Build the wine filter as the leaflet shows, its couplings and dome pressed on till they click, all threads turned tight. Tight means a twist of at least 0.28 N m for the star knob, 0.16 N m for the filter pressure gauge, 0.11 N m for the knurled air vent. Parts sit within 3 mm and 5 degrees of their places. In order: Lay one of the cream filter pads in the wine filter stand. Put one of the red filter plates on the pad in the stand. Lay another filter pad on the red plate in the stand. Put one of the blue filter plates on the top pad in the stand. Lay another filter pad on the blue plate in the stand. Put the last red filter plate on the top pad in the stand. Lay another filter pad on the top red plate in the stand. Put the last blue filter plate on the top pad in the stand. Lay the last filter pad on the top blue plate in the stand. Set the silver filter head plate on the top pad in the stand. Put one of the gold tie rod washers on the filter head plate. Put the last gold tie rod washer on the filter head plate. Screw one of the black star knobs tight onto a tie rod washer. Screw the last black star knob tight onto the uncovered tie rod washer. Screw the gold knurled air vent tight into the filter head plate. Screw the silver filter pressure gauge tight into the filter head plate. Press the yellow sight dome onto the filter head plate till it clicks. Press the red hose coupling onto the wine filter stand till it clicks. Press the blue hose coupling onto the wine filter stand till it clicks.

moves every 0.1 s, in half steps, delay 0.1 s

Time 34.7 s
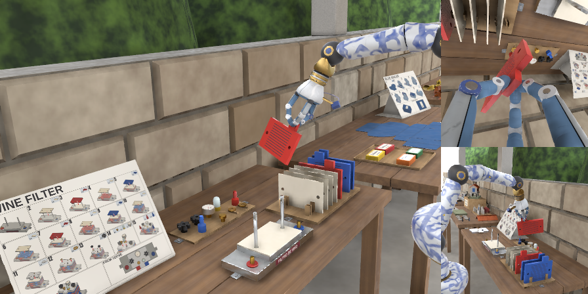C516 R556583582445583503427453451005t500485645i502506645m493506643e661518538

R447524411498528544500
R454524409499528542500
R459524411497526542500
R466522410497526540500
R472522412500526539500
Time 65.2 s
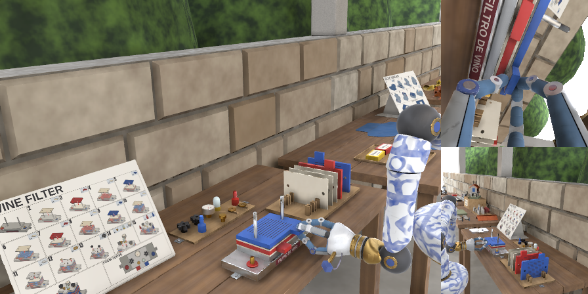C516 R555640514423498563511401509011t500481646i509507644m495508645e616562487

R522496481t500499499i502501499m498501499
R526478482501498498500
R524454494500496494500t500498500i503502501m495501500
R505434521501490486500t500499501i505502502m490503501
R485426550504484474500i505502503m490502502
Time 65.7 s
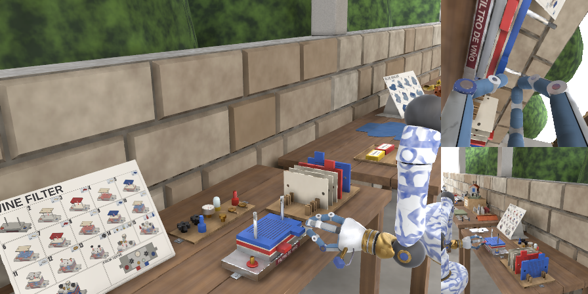C516 R559632512420502560505401509017t500480645i513508644m490509645e622552489

R474430567507478464500i505502503m492501502
R474438572508472458500t500500501
R474446572507470455500
R479452571507470455500
R482458568508470458500i501500500m499500500
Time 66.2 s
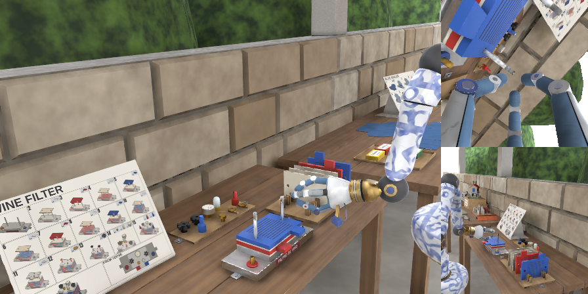C516 R552617529413529541469405500025t500479646i517510647m483510647e641526512

R487464566505472459500
R491468563505474459500
R493470562505474459500
R498474561505472459500
R504478562505470459500
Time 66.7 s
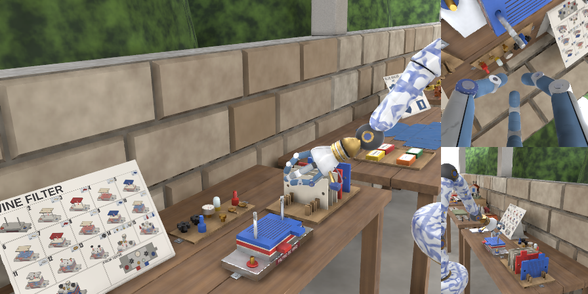C516 R550610545421557523439422483026t500479647i518510647m482510647e658517524

R510482564506470457500
R513484565506472457500
R518488565506470457500
R521492562504468457500
R524496561504468457500
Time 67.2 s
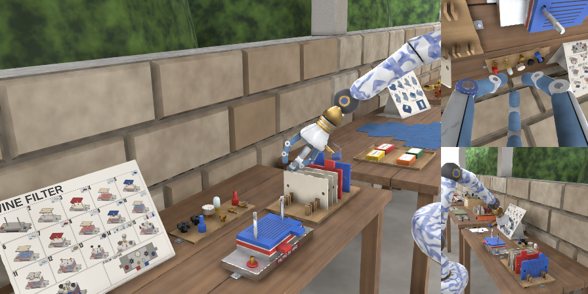C516 R555606562446584506422453458026t500479647i518510647m482510647e659518534

R524502559505468455500
R525506557505468455500
R526508555504468457500
R527512558504468457500e440536533
R528518560504470457500
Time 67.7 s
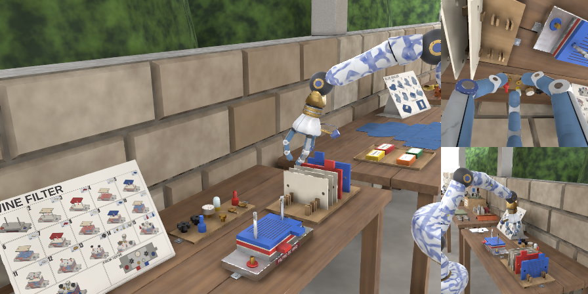C516 R562608576477597499426482436026t500479647i518510647m482510647e647524543

R529530565504472461500
R532540568503476469500
R524548550503486482500
R511546526
R503530508501500498500
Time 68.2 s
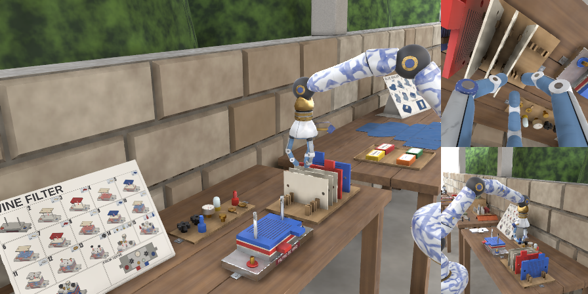C516 R568619589500600500436500424026t500479647i518510647m482510647e637533551

hold
hold
hold
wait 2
R503510497
R506522496
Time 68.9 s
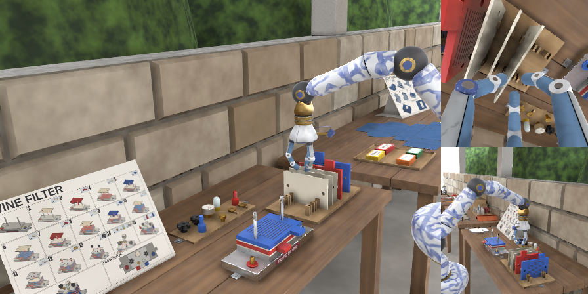C516 R568621589500600500435500424026t500479647i518510647m482510647e636533551

R505534498
R503538499
R500530500
R500518500
R500510500
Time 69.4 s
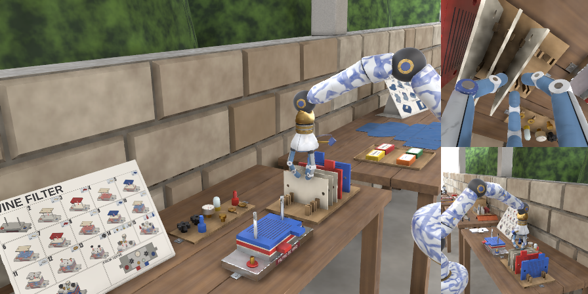C516 R569628589500600500435500424026t500479647i518510647m482510647e635535552

hold
hold
hold
Rt500505500i496498500m504498500
hold
Rt500505500i495498500m504498500
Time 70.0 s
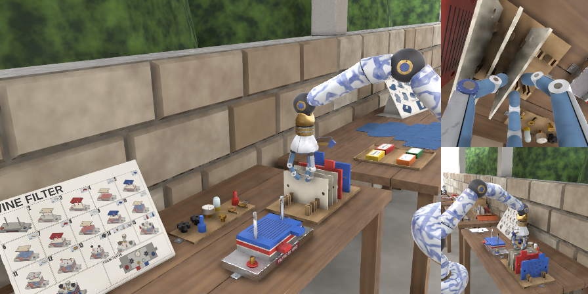C516 R569629589500600500435500424020t500483647i516509647m484509647e635535552

Rt500505500i495497500m504497500
Rt500505500i495497500m504497500
Rt500505500i495497500m504497500
Rt500505500i495497500m505498500
Rt500500499i499499500m505497500
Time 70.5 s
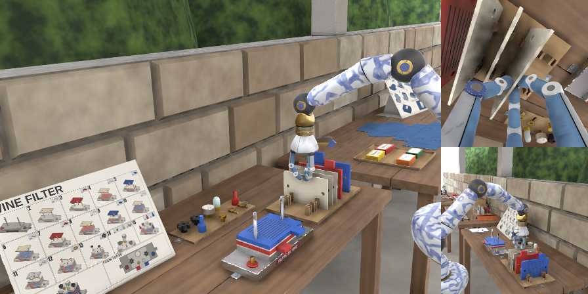C516 R569629589500600500435500424008t500489647i510506647m489506647e635535552

Rt500499499m505497499
Rm506496499
Rt500506498i494496497m504497497
Rt500513495i486492492m510493493
Rt500518491i480489487m516490488
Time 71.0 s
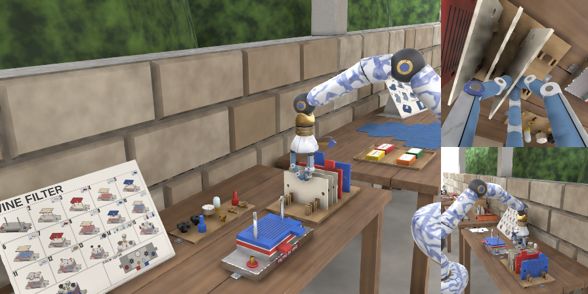C516 R569629589500600500435500424002t500489647i506505646m494505646e635535552

Rt500517490i482488486m517488486
R500490500i483487487
R500472500t500516491
R500448500m516488487
R498426499
